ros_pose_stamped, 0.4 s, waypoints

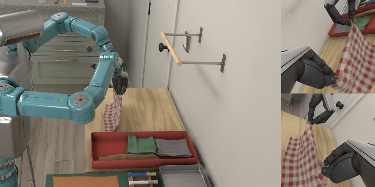R 557 0 195, -1 0 -100, 67 74 0, 0, tips 16 45 122, 21 57 126, 4 55 125. L 552 181 185, -1 0 -100, -83 56 1, 0, tips 14 -38 125, 19 -50 125, 5 -50 126. Base. Camera 358 -1572 1019, 17 87 -46, 99 -15 8
right_pose: {position: {x: 0.5568, y: -0.0001, z: 0.1948}, orientation: {x: -0.358, y: -0.934, z: 0.000, w: 0.003}}
right_gripper: {position: 0.0000}
right_thumb: {thumb_x: 0.0159, thumb_y: 0.0446, thumb_z: 0.1217}
right_index: {index_x: 0.0212, index_y: 0.0570, index_z: 0.1256}
right_middle: {middle_x: 0.0043, middle_y: 0.0548, middle_z: 0.1249}
left_pose: {position: {x: 0.5520, y: 0.1811, z: 0.1847}, orientation: {x: 0.471, y: -0.882, z: -0.003, w: 0.004}}
left_gripper: {position: 0.0000}
left_thumb: {thumb_x: 0.0143, thumb_y: -0.0382, thumb_z: 0.1251}
left_index: {index_x: 0.0195, index_y: -0.0501, index_z: 0.1255}
left_middle: {middle_x: 0.0049, middle_y: -0.0496, middle_z: 0.1257}
base: {forward: 0.0000, left: 0.0000, turn_left: 0.000}

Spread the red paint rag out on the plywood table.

right_pose: {position: {x: 0.5873, y: -0.0007, z: 0.1674}, orientation: {x: -0.354, y: -0.935, z: -0.001, w: 0.002}}
right_thumb: {thumb_x: 0.0176, thumb_y: 0.0567, thumb_z: 0.1166}
right_index: {index_x: 0.0201, index_y: 0.0439, index_z: 0.1205}
right_middle: {middle_x: 0.0047, middle_y: 0.0489, middle_z: 0.1219}
left_pose: {position: {x: 0.5843, y: 0.1808, z: 0.1574}, orientation: {x: 0.471, y: -0.882, z: -0.002, w: 0.002}}
left_thumb: {thumb_x: 0.0169, thumb_y: -0.0618, thumb_z: 0.1160}
left_index: {index_x: 0.0195, index_y: -0.0341, index_z: 0.1189}
left_middle: {middle_x: 0.0045, middle_y: -0.0431, middle_z: 0.1224}
base: {forward: 0.0000, left: 0.0004, turn_left: 0.000}
